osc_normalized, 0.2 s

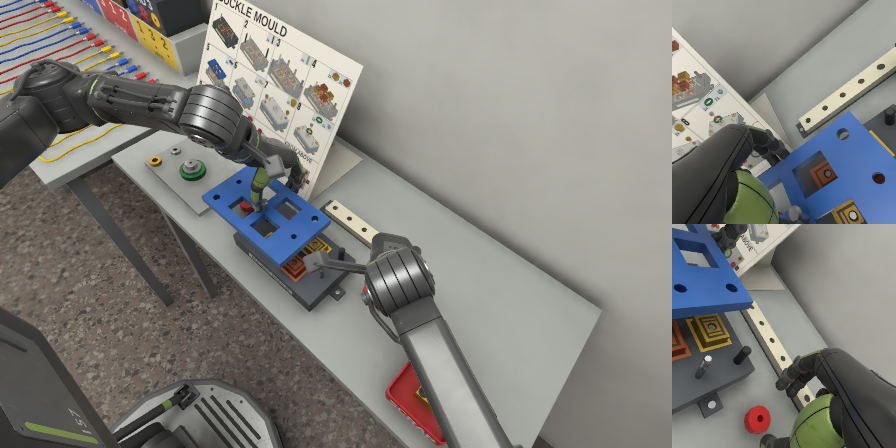R 503 -132 72, 0 0 -100, 87 50 0, 48, tips 15 15 124, 24 78 125, 6 78 125, -10 40 66, -22 39 59. L 486 96 116, -15 0 -99, -99 1 15, 65, tips 15 -7 124, 24 -87 125, 7 -87 126, -10 -43 56, -22 -42 51. Base. Camera 219 -259 649, 45 36 -82, 67 -74 4

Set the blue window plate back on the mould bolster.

[0.000, 0.000, -0.088, 0.000, 0.000, 0.000, 0.00, 0.000, 0.000, 0.000, 0.000, 0.000, 0.000, 0.000, 0.000, 0.000, 0.000, 0.000, 0.000, 0.000, 0.000, 0.000, 0.016, -0.216, -0.001, 0.000, 0.000, 0.000, -0.03, 0.000, 0.000, 0.000, 0.000, 0.000, 0.000, 0.000, 0.000, 0.000, 0.000, 0.000, 0.000, 0.000, 0.000, 0.000, 0.000, 0.000, 0.000]
